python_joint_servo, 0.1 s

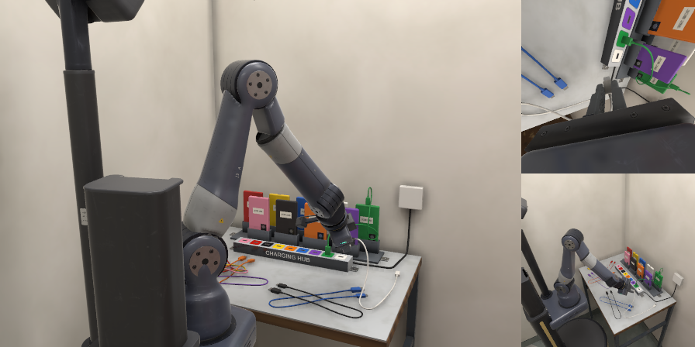R joints 47 26 114 82 22 -51, 430 -275 111, 66 -16 -74, 72 40 56, 15. Torso joints 494. Base. Camera -804 -391 590, 94 27 -22, 27 -96 -1
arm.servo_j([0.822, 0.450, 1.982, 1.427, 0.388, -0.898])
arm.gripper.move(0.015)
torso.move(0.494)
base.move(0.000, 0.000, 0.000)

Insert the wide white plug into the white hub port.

arm.servo_j([0.773, 0.439, 1.983, 1.428, 0.366, -1.101])
arm.gripper.move(0.000)
